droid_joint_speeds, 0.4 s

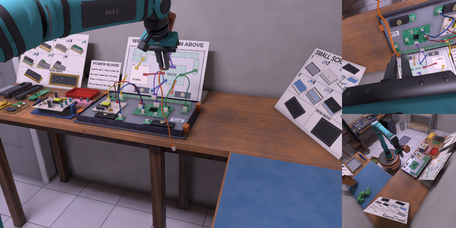R joints 8 -1 90 7 68 -18, 731 -72 1072, 39 5 -92, -14 99 0, 11. Base. Camera -105 -508 1347, 81 40 -44, 44 -90 -1

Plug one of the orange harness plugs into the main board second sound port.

[-0.26, 0.18, 0.12, -0.20, 0.25, 0.29, 1.00, 0.000, 0.000, 0.000]
